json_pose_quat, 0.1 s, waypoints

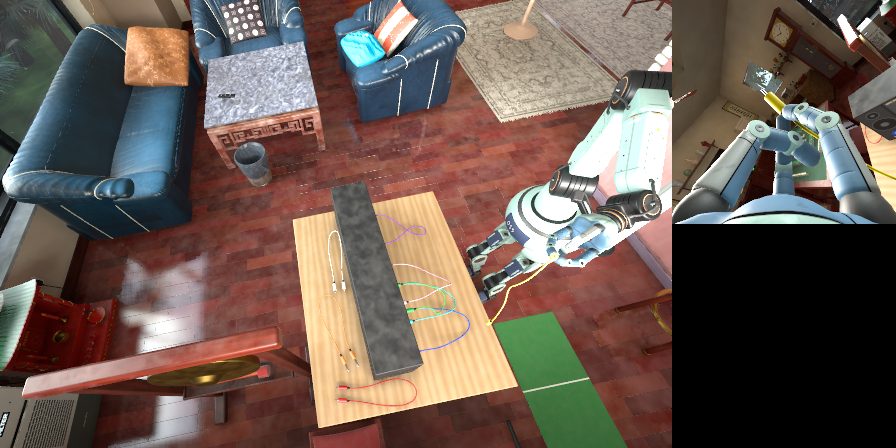R 455 307 613, 97 22 6, 7 0 -100, 12, tips 0 28 100, 6 3 146, -7 3 146. Base. Camera 942 456 1254, -6 -51 -86, -96 27 -9
{"arm": {"position": [0.455, 0.307, 0.613], "rotation": [0.566, -0.540, 0.421, -0.459], "gripper": 0.012, "thumb": [0.000, 0.028, 0.100], "index": [0.006, 0.003, 0.146], "middle": [-0.007, 0.003, 0.146]}, "base": [0.000, 0.000, 0.000]}

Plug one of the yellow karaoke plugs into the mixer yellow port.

{"arm": {"rotation": [0.566, -0.541, 0.422, -0.457], "gripper": 0.017, "index": [-0.012, 0.003, 0.136], "middle": [0.010, 0.001, 0.136]}, "base": [0.000, 0.000, 0.001]}
